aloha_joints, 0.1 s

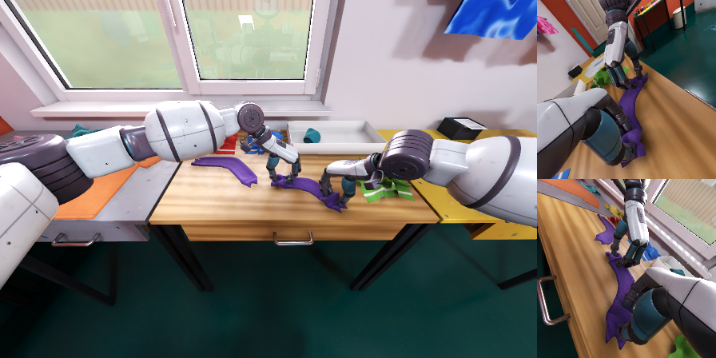R joints 116 68 -86 124 65 -53 29, 671 -215 782, 1 0 -100, 84 55 0, 32, tips 21 30 154, 30 83 155, 6 82 155. L joints 118 31 -85 92 102 -58 -36, 757 -53 781, 1 -1 -100, -1 100 -1, 26, tips 21 -31 153, 30 -77 155, 6 -78 155. Torso joints 266. Base. Head 0 42. Camera 265 0 1221, 74 0 -67, 0 -100 0
[2.051, 0.545, -1.488, 1.597, 1.786, -1.013, -0.622, 0.22, 0.021, -0.031, 0.153, 0.030, -0.077, 0.155, 0.006, -0.078, 0.155, 2.017, 1.187, -1.509, 2.166, 1.139, -0.924, 0.508, 0.27, 0.021, 0.030, 0.154, 0.030, 0.083, 0.155, 0.006, 0.082, 0.155, 0.266, 0.000, 0.000, 0.000, 0.001, 0.732]

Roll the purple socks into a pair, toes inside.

[2.047, 0.539, -1.489, 1.589, 1.785, -1.011, -0.625, 0.14, 0.021, -0.037, 0.153, 0.030, -0.071, 0.155, 0.006, -0.073, 0.154, 2.013, 1.181, -1.511, 2.160, 1.135, -0.921, 0.509, 0.22, 0.021, 0.031, 0.154, 0.030, 0.078, 0.155, 0.006, 0.076, 0.155, 0.265, 0.000, 0.000, 0.000, 0.001, 0.732]
